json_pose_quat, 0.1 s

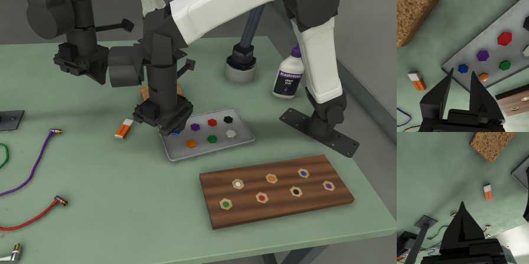R 389 -146 99, 14 4 -99, -29 96 0, 0. L 323 37 33, 2 0 -100, -18 98 0, 40. Camera 650 377 492, -54 -44 -72, -67 74 4
{"right": {"position": [0.389, -0.146, 0.099], "rotation": [0.070, -0.148, 0.986, 0.009], "gripper": 0.000}, "left": {"position": [0.323, 0.037, 0.033], "rotation": [0.009, -0.088, 0.996, -0.001], "gripper": 0.040}}

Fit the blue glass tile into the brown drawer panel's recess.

{"left": {"position": [0.322, 0.039, 0.023], "rotation": [0.009, -0.088, 0.996, 0.001]}}
